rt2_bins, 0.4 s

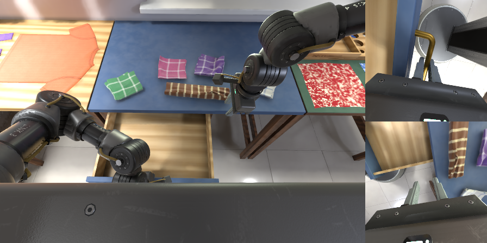R 443 -158 897, 14 14 -98, 99 0 14, 35. L 187 107 698, -6 -17 -98, -100 1 6, 12. Base. Head 0 62. Camera 115 0 1412, 47 0 -88, 0 -100 0

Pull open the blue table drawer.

0 128 128 128 128 128 128 175 117 128 128 128 133 127 234 128 128 128 128 128
